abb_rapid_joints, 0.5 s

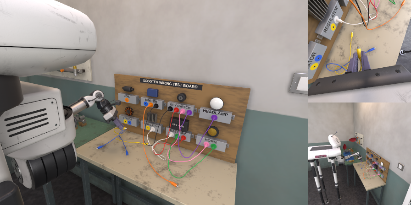R joints -82 71 73 99 -98 -84 43, 732 193 148, 30 -49 -82, -85 -53 0, 11. Torso joints 628. Base. Camera 84 -361 563, 84 44 -30, 47 -88 3
MoveAbsJ [-82.0,71.4,72.8,99.2,-98.0,-84.1,43.2], vmax, fine, tool0;
g_MoveTo 10.9;
Set_torso [627.8];
Set_base [0.0,0.0,0.0];

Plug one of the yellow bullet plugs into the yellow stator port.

MoveAbsJ [-85.5,72.8,73.4,98.0,-84.8,-75.3,17.5], vmax, fine, tool0;
g_MoveTo 0.0;
Set_torso [628.7];
Set_base [0.2,0.0,0.0];
